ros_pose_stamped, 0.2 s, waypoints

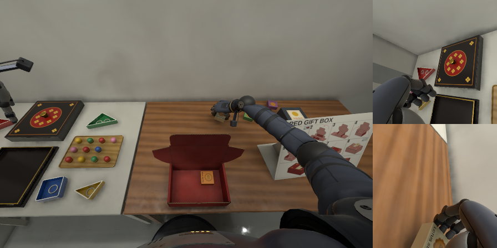R 654 -290 847, 27 -19 -94, 59 80 0, 53, tips 16 9 125, 21 77 125, 4 77 125, -13 77 122, -27 73 109. L 529 499 1147, -16 21 -97, -81 -59 0, 84, tips 15 3 124, 21 -97 125, 3 -97 125, -13 -97 122, -27 -95 107. Base. Head -9 52. Camera 126 -10 1486, 61 -9 -78, -15 -99 0
right_pose: {position: {x: 0.6544, y: -0.2896, z: 0.8473}, orientation: {x: 0.309, y: 0.936, z: -0.050, w: 0.159}}
right_gripper: {position: 0.0527}
right_thumb: {thumb_x: 0.0159, thumb_y: 0.0095, thumb_z: 0.1246}
right_index: {index_x: 0.0212, index_y: 0.0771, index_z: 0.1253}
right_middle: {middle_x: 0.0042, middle_y: 0.0773, middle_z: 0.1251}
right_ring: {ring_x: -0.0126, ring_y: 0.0771, ring_z: 0.1217}
right_little: {little_x: -0.0273, little_y: 0.0730, little_z: 0.1089}
left_pose: {position: {x: 0.5294, y: 0.4987, z: 1.1468}, orientation: {x: -0.883, y: 0.451, z: 0.118, w: 0.058}}
left_gripper: {position: 0.0843}
left_thumb: {thumb_x: 0.0148, thumb_y: 0.0027, thumb_z: 0.1242}
left_index: {index_x: 0.0211, index_y: -0.0966, index_z: 0.1251}
left_middle: {middle_x: 0.0035, middle_y: -0.0967, middle_z: 0.1251}
left_ring: {ring_x: -0.0129, ring_y: -0.0966, ring_z: 0.1219}
left_little: {little_x: -0.0272, little_y: -0.0951, little_z: 0.1069}
base: {forward: 0.0000, left: 0.0000, turn_left: 0.000}
head: {pan: -0.150, tilt: 0.901}

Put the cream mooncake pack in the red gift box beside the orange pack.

right_pose: {position: {x: 0.6022, y: -0.3013, z: 0.8581}, orientation: {x: 0.289, y: 0.944, z: -0.043, w: 0.154}}
right_gripper: {position: 0.0382}
right_thumb: {thumb_x: 0.0157, thumb_y: 0.0311, thumb_z: 0.1217}
right_index: {index_x: 0.0210, index_y: 0.0654, index_z: 0.1234}
right_middle: {middle_x: 0.0043, middle_y: 0.0698, middle_z: 0.1233}
right_ring: {ring_x: -0.0122, ring_y: 0.0732, ring_z: 0.1218}
right_little: {little_x: -0.0273, little_y: 0.0727, little_z: 0.1089}
left_pose: {position: {x: 0.5285, y: 0.4978, z: 1.1478}, orientation: {x: -0.883, y: 0.451, z: 0.118, w: 0.059}}
left_gripper: {position: 0.0838}
left_thumb: {thumb_x: 0.0148, thumb_y: 0.0022, thumb_z: 0.1242}
left_index: {index_x: 0.0211, index_y: -0.0959, index_z: 0.1251}
left_middle: {middle_x: 0.0035, middle_y: -0.0969, middle_z: 0.1251}
left_ring: {ring_x: -0.0128, ring_y: -0.0966, ring_z: 0.1217}
left_little: {little_x: -0.0276, little_y: -0.0970, little_z: 0.1062}
base: {forward: -0.0001, left: 0.0000, turn_left: 0.000}
head: {pan: -0.147, tilt: 0.901}
